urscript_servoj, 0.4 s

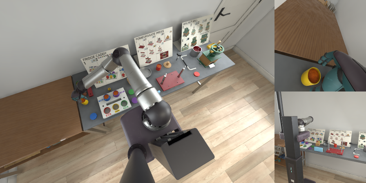R joints -7 85 55 79 -94 21 25, 482 446 86, 0 0 -100, 34 94 0, 70, tips 15 4 125, 24 88 126, 6 89 126, -10 40 66, -22 39 60. Torso joints 880. Base. Camera -1 131 904, 39 -17 -90, -40 -92 0
servoj([-0.1257, 1.4873, 0.9579, 1.3741, -1.6489, 0.3687, 0.4337])
rq_move(69)
set_thumb([0.015, 0.004, 0.125])
set_index([0.024, 0.088, 0.126])
set_middle([0.006, 0.089, 0.126])
set_ring([-0.010, 0.040, 0.066])
set_little([-0.022, 0.039, 0.060])
set_torso([0.880])
set_base([0.000, 0.000, 0.0000])

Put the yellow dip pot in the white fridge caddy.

servoj([-0.1564, 1.5657, 0.9247, 1.3104, -1.7121, 0.3305, 0.4632])
rq_move(138)
set_thumb([0.015, 0.019, 0.125])
set_index([0.024, 0.077, 0.126])
set_middle([0.006, 0.077, 0.126])
set_little([-0.021, 0.039, 0.060])
set_base([0.000, 0.000, -0.0001])
